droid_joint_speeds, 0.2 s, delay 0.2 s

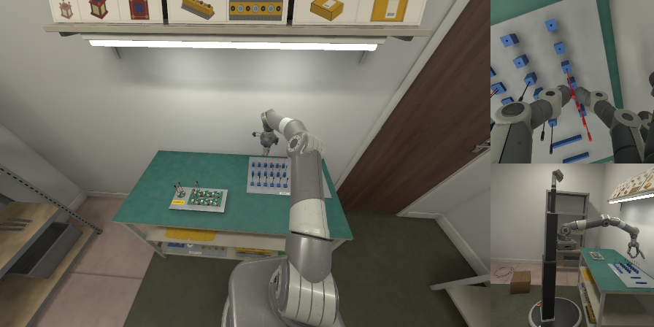R joints 20 67 34 50 -59 76 19, 824 -102 153, 10 -7 -99, 84 -52 12, 2, tips 0 -13 175, 30 104 172, 0 12 178, -30 106 171. Torso joints 825. Base. Head -7 46. Camera 20 147 896, 69 -9 -72, -12 -99 0

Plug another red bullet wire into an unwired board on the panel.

[0.04, -0.35, 0.16, 0.68, -0.10, -0.16, 0.86, 1.00, 0.000, 0.009, 0.000, 0.000, -0.006, 0.002, 0.000, 0.000, 0.000, 0.000, -0.011, 0.007, 0.001, 0.000, 0.000, 0.00, 0.00, 0.00]
